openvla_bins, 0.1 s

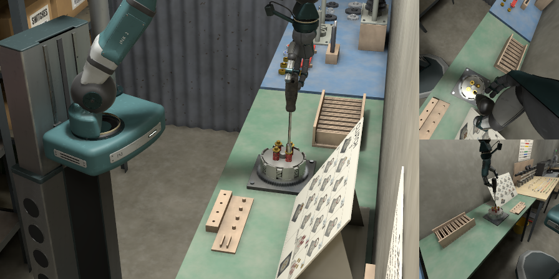R 211 -150 1719, -27 96 -6, 39 16 91, 54, tips 15 13 124, 24 81 125, 7 81 126. Base. Camera 1041, -2 -86 -50

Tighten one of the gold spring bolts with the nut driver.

127 128 128 127 92 107 144 128 128 128 128 128 128 128 128 128 128 128 128
